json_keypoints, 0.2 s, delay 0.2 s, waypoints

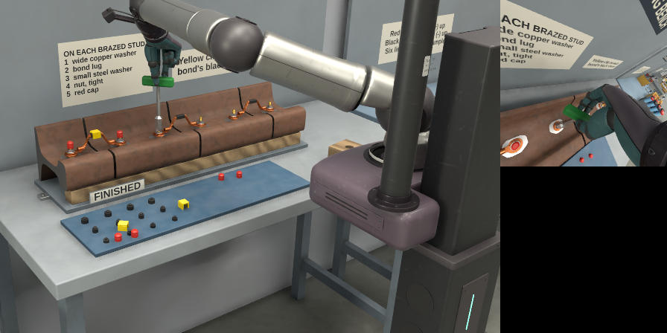R 684 187 1044, 0 -1 -100, 67 -74 1, 14, tips 15 32 124, 24 61 125, 6 62 125, -10 43 56, -22 42 51. Base. Camera -711 1003 1539, 71 -57 -41, -61 -79 4
{"arm": {"points": [684.6, 188.2, 1164.2, 673.0, 199.8, 1044.1, 695.8, 174.6, 1044.3], "thumb": [14.6, 32.4, 123.6], "index": [23.8, 60.9, 124.8], "middle": [5.5, 61.9, 124.9], "ring": [-10.1, 43.2, 55.7], "little": [-22.1, 42.0, 50.6]}, "base": [0.0, 0.0, 0.000]}

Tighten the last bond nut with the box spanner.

{"arm": {"points": [684.4, 189.0, 1166.2, 677.6, 195.2, 1046.1, 690.9, 180.3, 1046.3], "thumb": [18.2, 61.3, 110.7], "index": [21.6, 45.8, 118.6], "middle": [4.9, 47.8, 118.6], "ring": [-10.2, 43.4, 55.6], "little": [-21.7, 42.0, 50.5]}, "base": [-0.6, -0.3, 0.000]}
